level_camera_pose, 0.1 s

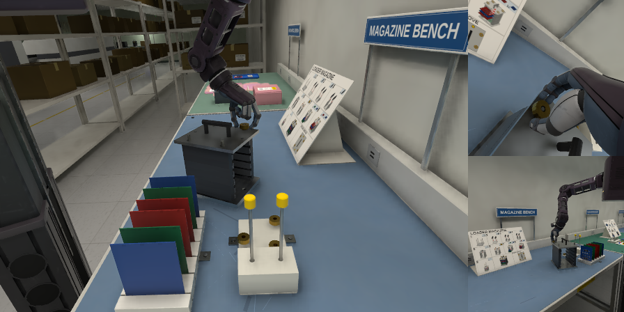R 15 233 693, 0 100 0, 94 0 -34, 32, tips 13 17 105, 20 62 105, 6 62 105, -9 34 54, -18 33 47. Base. Camera 415, -2 43 90, 100 6 0
R504558423500600500594500466032t500500500i500500500m500500500r500500500l500500500 B500500500

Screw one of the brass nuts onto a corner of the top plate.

R504558423500600500598500519032r500500501
